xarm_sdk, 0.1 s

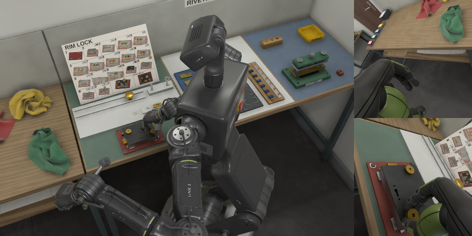R 295 -24 872, 0 1 -100, 100 -6 0, 14, tips 17 31 124, 24 57 125, 6 63 126, -10 43 56, -22 42 51. L 300 486 1100, 0 -1 -100, -100 0 0, 36, tips 15 -21 125, 24 -72 126, 6 -72 126, -10 -40 66, -22 -39 60. Base. Camera -234 861 2169, 27 -59 -76, -92 -39 -2
right.set_servo_cartesian([295.4, -23.6, 872.5, 179.8, -0.6, 86.6])
right.set_gripper_position(123)
right.move_thumb(17.5, 30.8, 123.9)
right.move_index(24.3, 56.8, 124.9)
right.move_middle(6.5, 62.7, 125.7)
right.move_ring(-9.9, 43.4, 55.6)
right.move_little(-21.8, 41.7, 50.6)
left.set_servo_cartesian([299.7, 485.6, 1100.3, -179.8, -0.5, -90.1])
left.set_gripper_position(322)
left.move_thumb(15.5, -20.7, 124.8)
left.move_index(24.2, -72.0, 125.5)
left.move_middle(6.1, -72.3, 125.5)
left.move_ring(-9.8, -40.2, 65.9)
left.move_little(-21.5, -39.3, 59.6)
base.move(0.0, 0.0, 0.0)

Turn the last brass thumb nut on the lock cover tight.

right.set_servo_cartesian([294.4, -27.9, 872.9, 179.7, 0.2, 86.6])
right.set_gripper_position(1)
right.move_thumb(15.0, 43.4, 119.9)
right.move_index(22.8, 50.4, 123.0)
right.move_middle(6.0, 53.2, 121.7)
right.move_ring(-10.0, 43.6, 55.5)
right.move_little(-21.3, 41.3, 50.9)
left.set_servo_cartesian([299.5, 484.5, 1100.9, -179.9, -0.5, -90.1])
left.set_gripper_position(323)
left.move_index(24.2, -72.1, 125.6)
left.move_middle(6.1, -72.1, 125.5)
left.move_ring(-9.8, -40.3, 65.4)
left.move_little(-21.4, -39.3, 59.3)
